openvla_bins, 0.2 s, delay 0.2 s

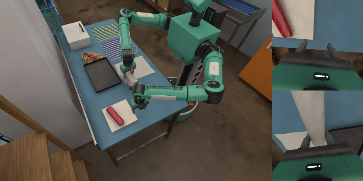R -57 -119 1157, 1 59 80, -88 39 -28, 50. L 21 129 984, 1 59 81, 92 -32 22, 72. Base. Camera 967, -1 -60 -80

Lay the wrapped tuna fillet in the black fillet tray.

104 118 135 128 128 128 110 118 129 129 128 127 130 168 128 128 128
